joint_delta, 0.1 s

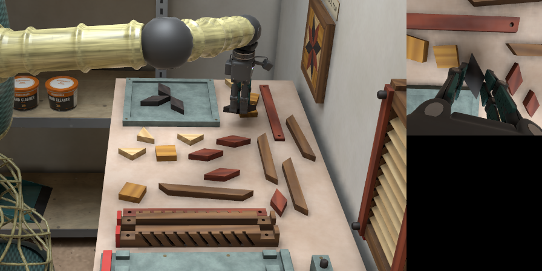R joints 101 20 68 83 103 73 -100, 832 17 72, 1 0 -100, -35 -94 0, 38. Torso joints 585. Base. Camera 407 -1705 1005, 16 85 -51, 99 -16 4

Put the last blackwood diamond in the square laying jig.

R506482504528500501515496 B500500500
